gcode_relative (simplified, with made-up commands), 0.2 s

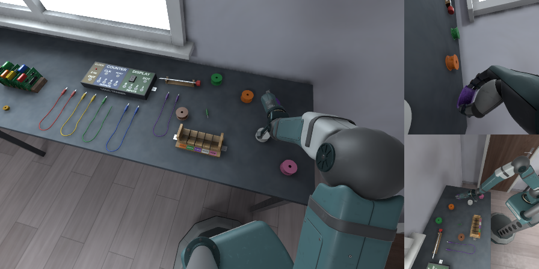R 400 597 74, 61 29 -74, -8 95 31, 40, tips 15 17 124, 21 72 126, 5 73 126. Base. Head 72 63. Camera -40 233 735, 14 43 -89, 95 -32 0

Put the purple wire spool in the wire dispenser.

G91 G1 X-56.7 Y-8.1 Z9.4 A4.6 B10.0 C-1.0 S25.4
